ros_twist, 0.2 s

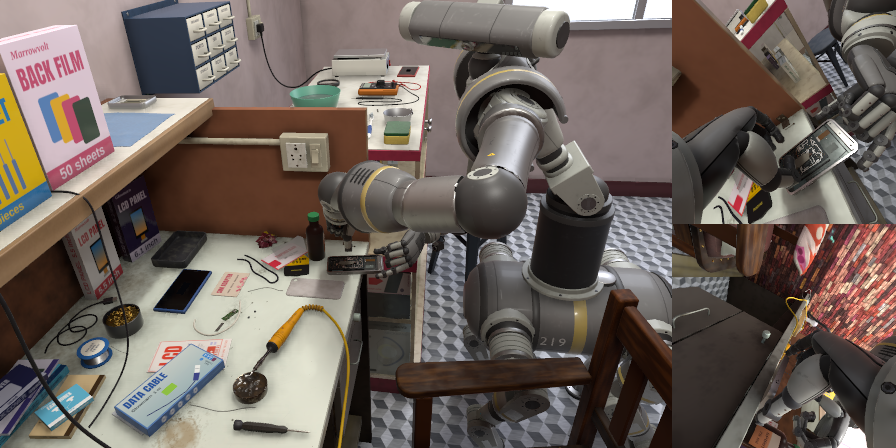R 478 241 757, 94 15 -31, -16 99 0, 56, tips 12 -7 104, 13 85 105, 5 37 62, -8 34 55, -18 32 49. L 542 252 807, 0 0 -100, -17 99 0, 12, tips 15 -22 91, 14 -56 91, 6 -37 62, -8 -34 56, -18 -33 50. Camera 370 1133 1386, 19 -84 -50, -98 -19 -6

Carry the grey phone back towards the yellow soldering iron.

right_twist: {linear: {x: -0.054, y: -0.009, z: 0.017}, angular: {x: 0.00, y: 0.00, z: 0.00}}
right_gripper: {position: 0.056}
right_thumb: {thumb_x: 0.000, thumb_y: 0.000, thumb_z: 0.000}
right_index: {index_x: 0.000, index_y: 0.000, index_z: 0.000}
right_middle: {middle_x: 0.000, middle_y: 0.000, middle_z: 0.000}
right_ring: {ring_x: 0.000, ring_y: 0.000, ring_z: 0.000}
right_little: {little_x: -0.001, little_y: 0.005, little_z: 0.006}
left_twist: {linear: {x: 0.000, y: 0.000, z: 0.000}, angular: {x: 0.00, y: 0.00, z: 0.00}}
left_gripper: {position: 0.012}
left_thumb: {thumb_x: 0.000, thumb_y: 0.000, thumb_z: 0.000}
left_index: {index_x: 0.000, index_y: 0.000, index_z: 0.000}
left_middle: {middle_x: 0.000, middle_y: 0.000, middle_z: 0.000}
left_ring: {ring_x: 0.000, ring_y: 0.000, ring_z: 0.000}
left_little: {little_x: 0.000, little_y: 0.000, little_z: 0.000}
